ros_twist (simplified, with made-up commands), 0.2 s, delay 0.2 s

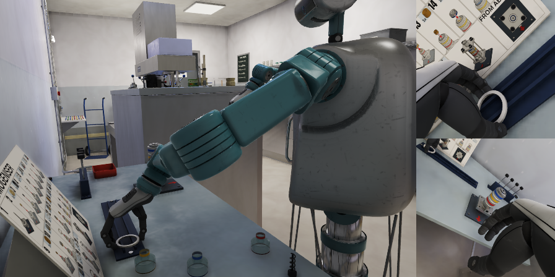R 421 -128 258, 0 0 -100, 70 71 0, 38, tips 14 20 124, 24 73 125, 7 73 125. L 437 455 21, 0 1 -100, -49 -87 0, 53, tips 15 -12 124, 24 -79 126, 6 -80 125. Base. Camera -110 865 393, 56 -81 -18, -82 -57 -3

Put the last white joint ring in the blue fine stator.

right_twist: {linear: {x: 0.000, y: 0.000, z: 0.000}, angular: {x: 0.00, y: 0.00, z: 0.00}}
right_gripper: {position: 0.038}
right_thumb: {thumb_x: 0.000, thumb_y: 0.000, thumb_z: 0.000}
right_index: {index_x: 0.000, index_y: 0.000, index_z: 0.000}
right_middle: {middle_x: 0.000, middle_y: 0.000, middle_z: 0.000}
left_twist: {linear: {x: 0.014, y: -0.019, z: 0.079}, angular: {x: 0.00, y: 0.00, z: -0.07}}
left_gripper: {position: 0.036}
left_thumb: {thumb_x: 0.000, thumb_y: -0.005, thumb_z: 0.000}
left_index: {index_x: 0.002, index_y: 0.008, index_z: -0.001}
left_middle: {middle_x: 0.000, middle_y: 0.008, middle_z: 0.002}
cmd_vel: {linear: {x: 0.000, y: 0.000}, angular: {z: 0.00}}
